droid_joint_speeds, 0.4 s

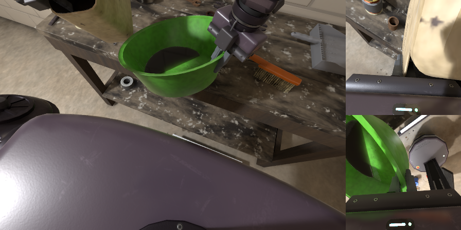R joints 135 15 -115 102 -55 45 33, 418 32 1068, -9 18 -98, -46 -88 -12, 10. L joints 56 117 -34 123 -70 9 -40, 414 487 1116, 57 12 -81, 44 -88 17, 3. Torso joints 693. Head 23 66. Camera 110 27 1380, 37 16 -91, 39 -92 0

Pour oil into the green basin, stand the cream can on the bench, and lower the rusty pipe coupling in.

[0.05, -0.04, -0.06, 0.05, -0.01, 0.13, -0.27, 1.00, -0.17, 0.49, -0.28, 0.15, 0.02, 0.40, 0.11, 1.00, 0.002, 0.00, 0.00]
